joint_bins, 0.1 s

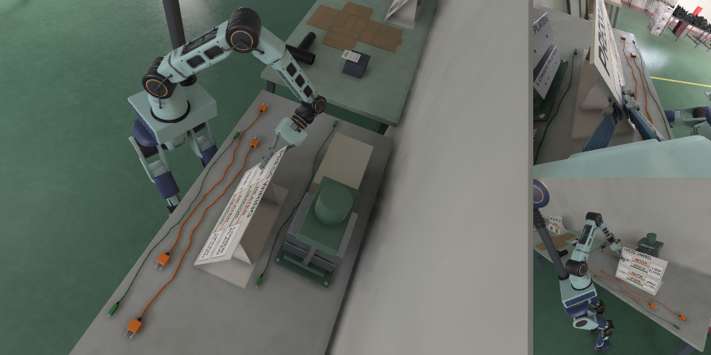R joints -41 47 5 94 -47 88 116, 442 132 165, 11 -86 -50, -77 -40 51, 2. Torso joints 381. Base. Camera 898 -310 1071, -38 38 -84, 64 77 6

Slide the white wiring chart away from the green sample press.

130 127 127 130 126 125 127 0 128 128 128 128
